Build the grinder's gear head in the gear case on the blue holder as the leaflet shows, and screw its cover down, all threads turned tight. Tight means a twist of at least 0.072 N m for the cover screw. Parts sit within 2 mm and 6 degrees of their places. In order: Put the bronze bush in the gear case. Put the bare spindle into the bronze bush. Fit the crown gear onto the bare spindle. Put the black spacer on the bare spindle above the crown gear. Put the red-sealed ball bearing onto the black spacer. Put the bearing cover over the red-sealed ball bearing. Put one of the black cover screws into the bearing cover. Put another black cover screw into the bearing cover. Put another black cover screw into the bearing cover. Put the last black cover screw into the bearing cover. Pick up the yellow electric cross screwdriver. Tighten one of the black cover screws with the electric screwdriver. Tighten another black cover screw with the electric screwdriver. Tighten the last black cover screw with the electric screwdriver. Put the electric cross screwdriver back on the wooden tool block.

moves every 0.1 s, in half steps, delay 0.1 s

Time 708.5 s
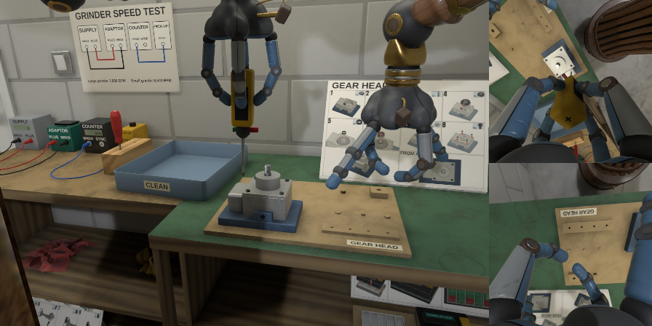C518 R572565416500600500455500589019t500481663i646500657m500519663r354500657e611446332 L498525427500600501496501400036t500527678i529502679m503472678r474498678e402466460

L433498577t499481490i469498482e419486506
L429496582498504501500t499481490e415484504
L428496581498504501500t499481490m497528485e417484500
L428498581500504500500t499481490i469498482e420482496
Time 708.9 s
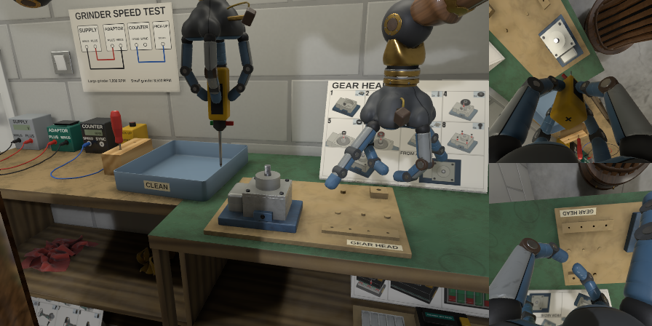C518 R572565417500600500455500589019t500481663i646500657m500519663r354500657e611446332 L484525444500600500493500400036t500527678i529501679m502472678r474499678e384463461

L431498581t499481490m497528484e425484493
L429496582501504502500t499481490i469498482r528502483e431482491
L429496582501504502500t499481490e438480492
L429498582501504502500t499481490i469498482e440480491
